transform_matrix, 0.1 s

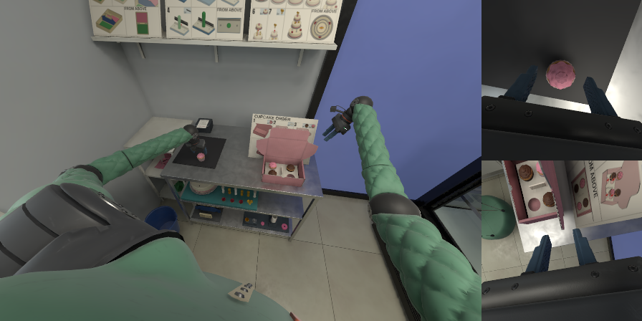R 998 -4 275, -15 40 -91, 94 35 -1, 35. L 699 689 80, 24 9 -97, 34 -94 0, 74. Base. Head 30 46. Camera 136 47 840, 60 34 -72, 50 -87 0
right matrix: -0.313 0.937 -0.154 0.998 0.850 0.349 0.396 -0.004 0.425 -0.006 -0.905 0.275; gripper: 0.035
left matrix: 0.907 0.344 0.242 0.699 0.331 -0.939 0.093 0.689 0.259 -0.004 -0.966 0.080; gripper: 0.074
base: 0.000 0.000 0.000
head: 0.519 0.798

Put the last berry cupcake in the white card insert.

right matrix: -0.313 0.937 -0.154 0.998 0.850 0.349 0.395 -0.004 0.424 -0.007 -0.906 0.275
left matrix: 0.907 0.344 0.242 0.700 0.330 -0.939 0.095 0.689 0.260 -0.006 -0.966 0.053
head: 0.517 0.799
